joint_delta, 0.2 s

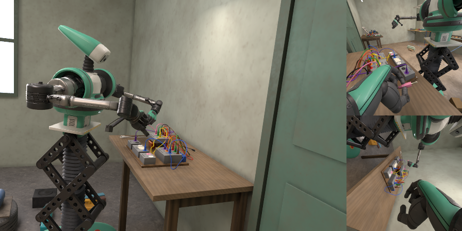R joints -37 87 39 97 -32 73 43, 437 -347 260, 61 40 -68, -46 88 11, 10, tips 17 30 106, 17 65 108, 6 43 74, -10 40 66, -21 39 60. L joints -4 79 -4 82 132 -102 -70, 274 418 139, -54 -29 -79, -30 94 -14, 0, tips 18 -36 106, 19 -56 108, 7 -45 62, -10 -43 56, -22 -42 50. Torso joints 312. Base. Camera 629 -1524 545, -7 98 -16, 99 9 9

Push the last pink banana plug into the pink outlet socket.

R500500500500500500500501t500499500i500500499m500500500r500500499l500500500 L535484541542537497472500t503477484i504522483m500500501r500500500l500501501
